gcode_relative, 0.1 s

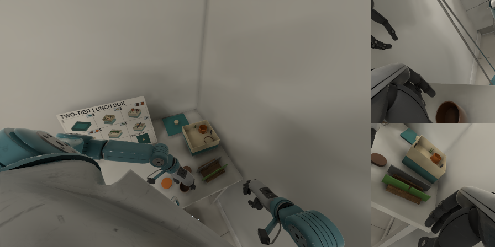R 330 -109 895, 0 0 -100, 79 61 0, 18, tips 15 30 124, 21 63 125, 4 63 125. L 252 136 821, 0 -1 -100, -21 98 -1, 38, tips 15 -11 124, 16 -83 126, 6 -44 74. Base. Head 32 48. Camera 109 42 1443, 56 36 -75, 53 -85 0

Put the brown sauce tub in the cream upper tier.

T1 G91 G1 X0.0 Y0.0 Z0.0 A0.0 B0.0 C0.0 S18.0
T2 G91 G1 X0.0 Y-0.2 Z-7.4 A0.0 B0.0 C0.0 S39.2
